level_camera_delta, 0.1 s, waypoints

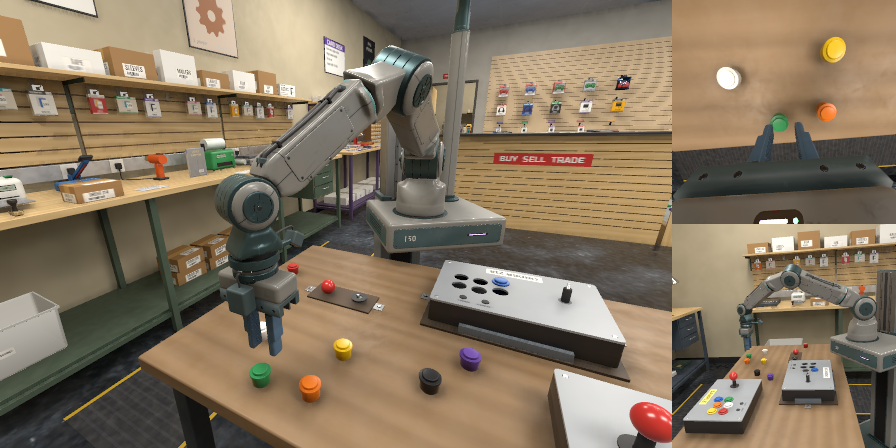R -118 316 388, 1 100 -1, 88 -1 -47, 30. Base. Camera 391, -1 31 95, 100 2 0

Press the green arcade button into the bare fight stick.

R488512495500501501500 B500500501
